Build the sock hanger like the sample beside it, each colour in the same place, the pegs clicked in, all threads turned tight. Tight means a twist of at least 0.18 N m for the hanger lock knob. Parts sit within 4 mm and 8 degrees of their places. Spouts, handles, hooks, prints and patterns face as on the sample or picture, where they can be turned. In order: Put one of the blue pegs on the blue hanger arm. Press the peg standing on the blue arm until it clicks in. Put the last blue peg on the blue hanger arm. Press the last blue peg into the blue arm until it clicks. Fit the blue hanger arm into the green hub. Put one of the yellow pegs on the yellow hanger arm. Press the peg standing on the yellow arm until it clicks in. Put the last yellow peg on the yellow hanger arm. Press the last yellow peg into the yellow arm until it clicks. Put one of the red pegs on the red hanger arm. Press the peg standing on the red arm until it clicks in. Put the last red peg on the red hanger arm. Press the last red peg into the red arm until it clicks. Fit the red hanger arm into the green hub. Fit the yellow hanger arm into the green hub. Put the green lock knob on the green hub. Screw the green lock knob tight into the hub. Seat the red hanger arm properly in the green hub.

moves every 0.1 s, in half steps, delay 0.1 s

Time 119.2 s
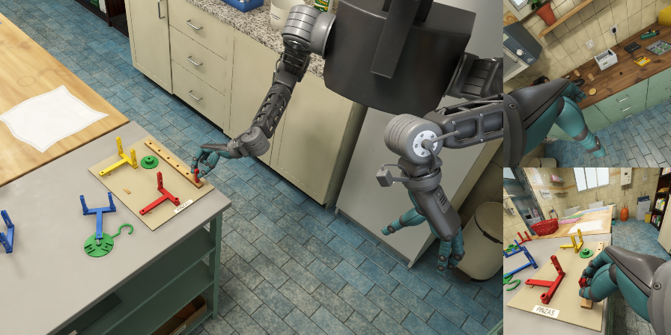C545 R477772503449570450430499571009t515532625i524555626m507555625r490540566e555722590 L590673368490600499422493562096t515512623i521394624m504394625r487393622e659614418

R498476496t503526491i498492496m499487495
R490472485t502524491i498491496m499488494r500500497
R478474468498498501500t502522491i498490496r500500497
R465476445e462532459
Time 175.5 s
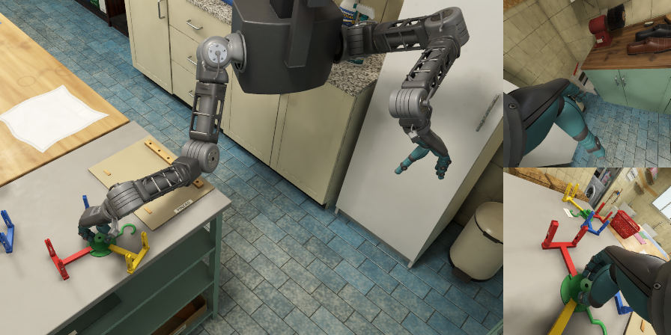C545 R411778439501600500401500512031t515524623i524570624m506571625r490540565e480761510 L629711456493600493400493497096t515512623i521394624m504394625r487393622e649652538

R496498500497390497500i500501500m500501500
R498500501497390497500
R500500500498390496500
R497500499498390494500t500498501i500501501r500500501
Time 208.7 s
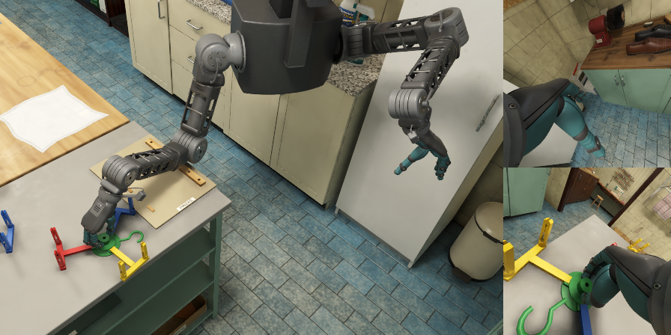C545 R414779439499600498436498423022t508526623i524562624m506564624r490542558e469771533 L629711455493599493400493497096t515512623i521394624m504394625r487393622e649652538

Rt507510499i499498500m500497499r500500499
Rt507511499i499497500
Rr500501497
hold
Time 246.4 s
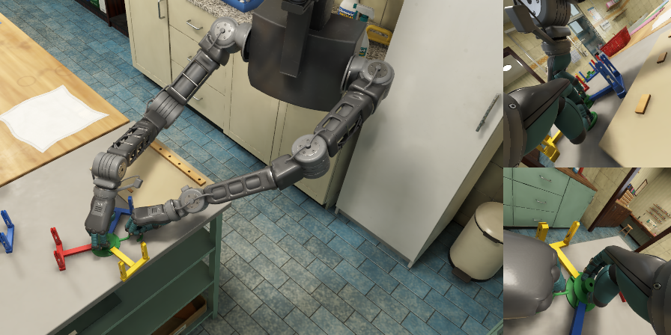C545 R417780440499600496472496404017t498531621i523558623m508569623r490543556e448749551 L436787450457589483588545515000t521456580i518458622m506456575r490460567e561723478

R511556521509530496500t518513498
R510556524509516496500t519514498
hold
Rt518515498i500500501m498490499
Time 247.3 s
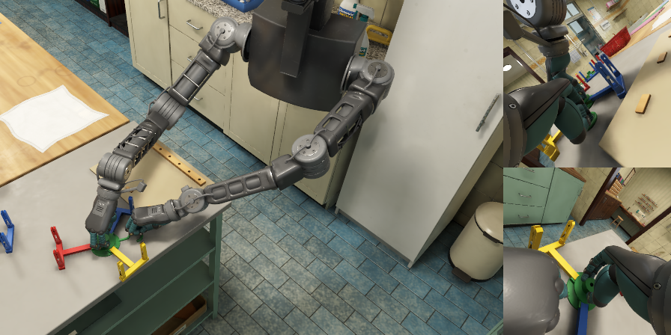C545 R417780440499600497468497405019t499530621i523558623m508569623r490543556e448749551 L436787449458589482588545515000t521456580i518458622m506456575r490460567e561723478

R500556526507462497500t516500503i500506502m498502502r500497510
R500556526507462497500t515508501i500502501m498499501r500497508
R500558526507462497500t514517498i499497500m498495500r500499504
R501558523506462498500t512523494i498492498m499491498r500500497
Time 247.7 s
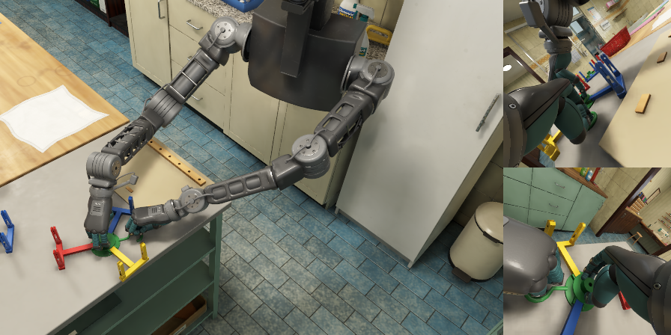C545 R417780440499600498491498400022t504529622i524562623m507570624r490540563e446747550 L436787449458589482588545515000t521456580i518458622m506456575r490460567e561723478

R500558522506462498500t510522494i498492498r500500497
R500558522506462498500t508519495i498492498m499493498r500501497
R502558521506462498500t506516496i499493499m500495499r500501497
R501558519506462498500
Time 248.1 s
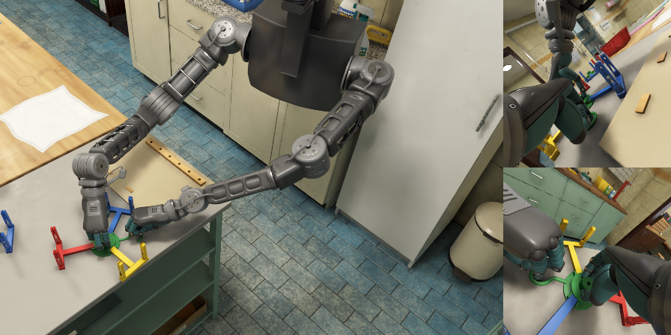C545 R415780441500600498519498402021t513530623i524565624m506568624r490541560e444742547 L436787449458589482588545515000t521456580i518459622m506456575r490460567e561723478

R501558519506460500500r500501497
R503558518504460500500
R504558520504472500500
hold
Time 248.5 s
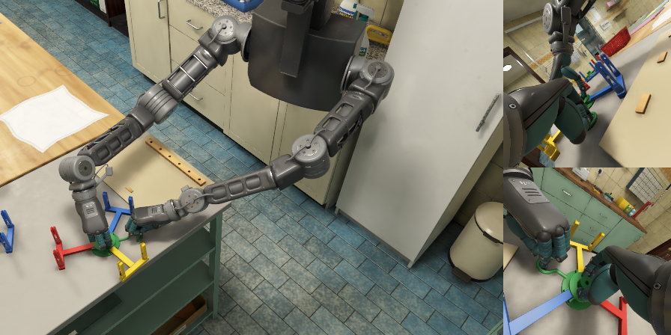C545 R414780440501600498545498411022t521530623i524566625m506567624r490542556e444734539 L436787449458589482588545515000t521456580i518459622m506456575r490460567e561723478

hold
R503558518507486501500
R502556516507472501500
R504556520506474504500
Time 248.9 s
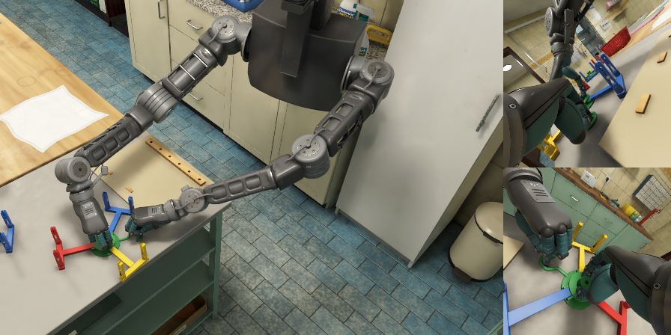C545 R413780440501600498552497415021t523530623i524566625m506566624r490542556e445729536 L436787449458589482588545515000t521456580i518458622m506456575r490460567e561723478

hold
hold
Rt493514496m500499499r500501500
hold
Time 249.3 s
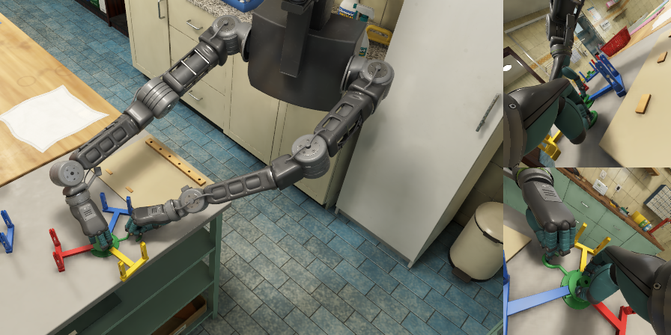C545 R413780439501600498561498421021t524531623i524567625m506566624r490542556e447720529 L436787449458589482588545515000t521456580i518459622m506456575r490460567e561723478

R505556522505508502500i499491498
R503558523505524502500i499490498
R505558522506534504500t493516496m500498499e486586562
R507558523506538504500t495519494i498488497m500495498
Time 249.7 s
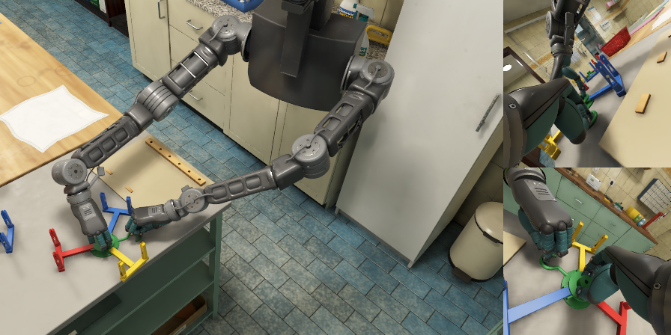C545 R413780440501600498552498414021t522531623i525567625m506567624r490543556e445726533 L436787449458589482588545515000t521456580i518458622m506456575r490460567e561723478

R509558522507540501500t497522493i497487497m499494498
R511560521507540501500t499521493
R511558521505540502500
R511560521505540502500t502520494
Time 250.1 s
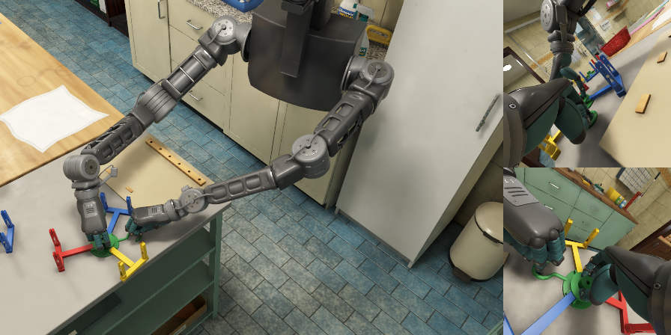C545 R414780440501600498527498404021t514531623i525566624m506568624r490543556e443737544 L436787449458589482588545515000t521456580i518458622m506456575r490460567e561723478

R508560520505540502500t504518495i498489498m500494498
R508560520507540501500t505516495i498491498
R508560520506542500500t507515497i498492499m500495499
R508560520506542500500t508512497i498494499m500495499
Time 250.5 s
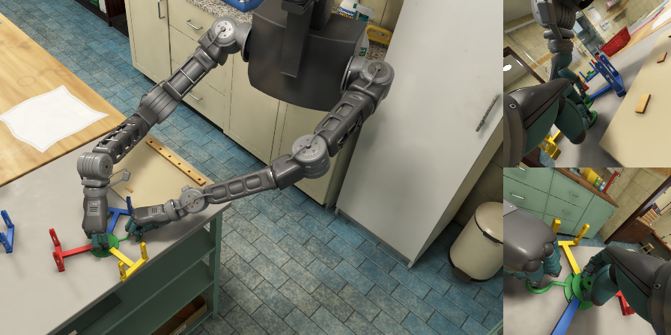C545 R416780440500600497496497400020t507531622i525563624m506570624r490543556e443744551 L436787449458589482588545515000t521456580i518458622m506456575r490460567e561723478

R506560521506542500500t509511498m500496499
R506560521506542500500t510510499i498497500
R506560521508542499500t511509499i498498500m500496500
R506558521508542499500
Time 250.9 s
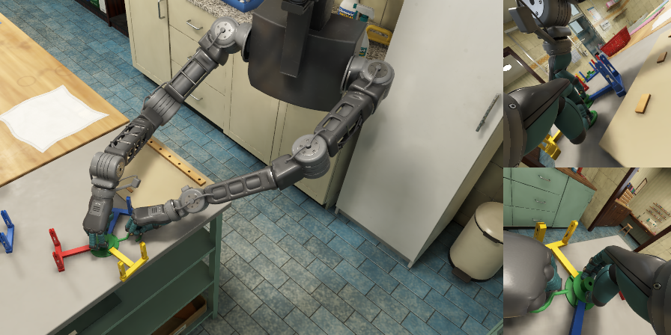C545 R416780440500600497471497404019t503531622i524561624m507571624r490543556e445747552 L436787449458589482588545515000t521456580i518458622m506456575r490460567e561723478

R506558521508542499500
R508558520508542499500t513508500m499497500
R508558520506542498500i499501501
R510558520506542498500t514507500i500502501
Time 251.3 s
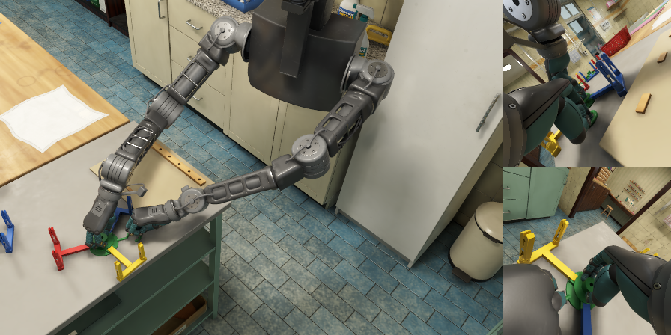C545 R416780440499600498443497418018t501531621i523558623m507570623r490543556e449749550 L436787449458589482588545515000t521456580i518458622m506456575r490460567e561723478

R510558520506532498500i500503501
Rt515506501m500498501
Rt516505501
R510556520507504495500t516506501
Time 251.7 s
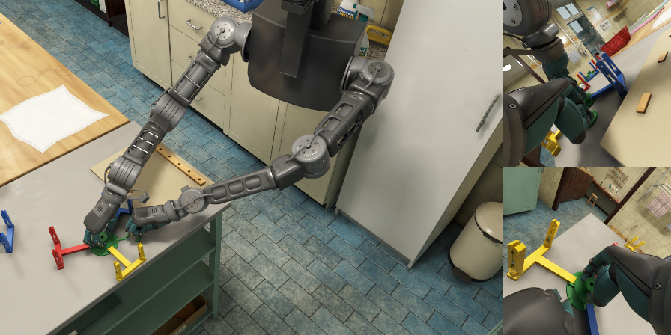C545 R416780440498600498433497426018t499531621i524558623m507570623r490543556e450749548 L436787449458589482588545515000t521456580i518459622m506456575r490460567e561723478

R510556520t516507501m499497501
hold
hold
Rm500498501
Rt516506501
Ri500504502m500499501
Rt516505501
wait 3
Rt516506501
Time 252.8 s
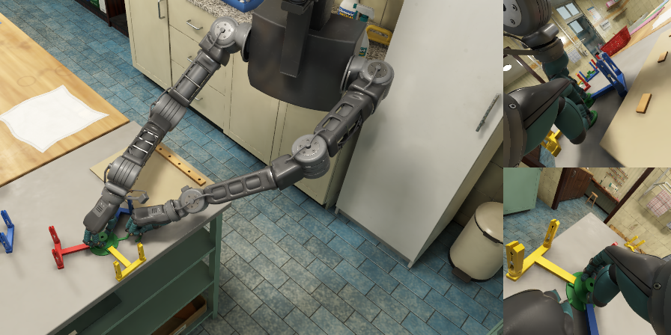C545 R416780440499600498432498427018t500531621i523558623m506570623r490543556e450749548 L436787449458589482588545515000t521456580i518459622m506456575r490460567e561723478

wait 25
Li501506497
hold
hold
hold
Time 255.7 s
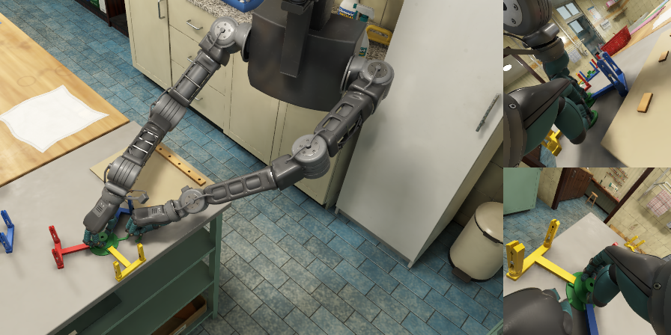C545 R416780440499600498432498427018t500531621i523558623m506570623r490543556e450749548 L436787449458589482588545515000t521456580i520459622m506456575r490460567e561723478

Li501510495
Li500507496
Li501509496
Li501505497
hold
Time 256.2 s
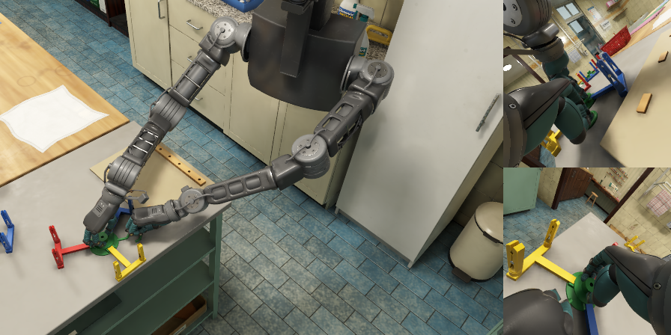C545 R416780440499600498432498427018t500531621i523558623m506570623r490543556e450749548 L436787449458589482588545515000t521456580i519460621m506456575r490460567e561723478

Li501504497
Li500504498
Li500503498
Li501505498
